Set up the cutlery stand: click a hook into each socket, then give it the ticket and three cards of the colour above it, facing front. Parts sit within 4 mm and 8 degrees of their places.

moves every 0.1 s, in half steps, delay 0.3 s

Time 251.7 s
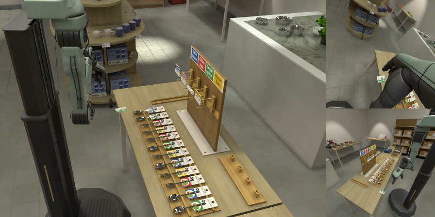C534 R399739668493599486532515593083t519487647i520625649m508553590r487549579e402731580

B499499519
B499499514
R504500500 B500499510
B500499505
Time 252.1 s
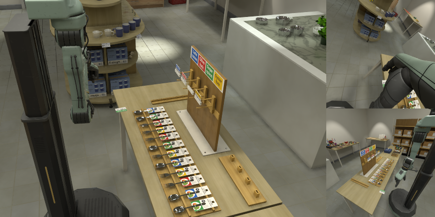C534 R391739669495599486523515596083t519487647i520625649m508553590r487549579e401731581

hold
hold
R500502500t500503501 B500500500
R508510503502498500500t500508501i499497501
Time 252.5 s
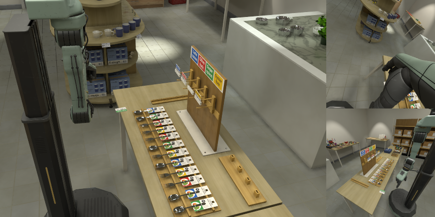C534 R388739670495599485521515597083t519487647i520625649m508553590r487549579e400731582

R521520510502494500500t500511501i499493501
R538538519504486500500t500512500i499490501
R553554525506482499500t500511500i500490500
R561564530508480499500t500511500i500491500
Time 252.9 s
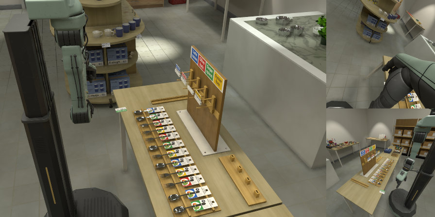C534 R389740670495599486520515597079t519490648i520624649m508553590r487549579e400731581

R565568532510478499500t500509499i500490500
R567570532510476499500t500510493i500490499
R569570534510476499500t501511485i500489493
R570570536512478499500t502508485i501491489
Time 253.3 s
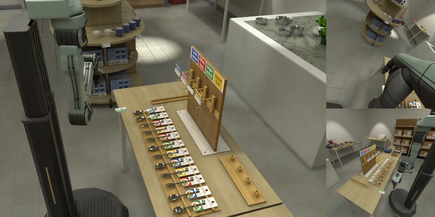C534 R399750676497599489507512599057t519506649i519611650m508553590r487549579e399731576

R567570534512478499500
R567570532510478499500i501497492
R569570534510478499500t498500499i501498494
R567570534510478497500t499500500i501498496
